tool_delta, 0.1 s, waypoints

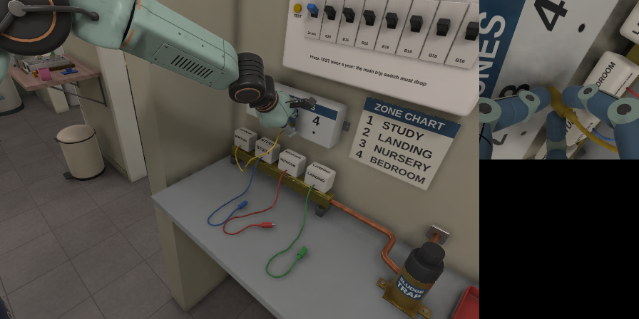R 142 347 677, 49 67 55, -51 74 -44, 13, tips 0 -17 147, 13 4 147, -12 4 145. Camera 584, 2 56 83, 100 -3 0

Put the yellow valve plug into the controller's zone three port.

R500500501500500500487t500500500i486497493m513498494
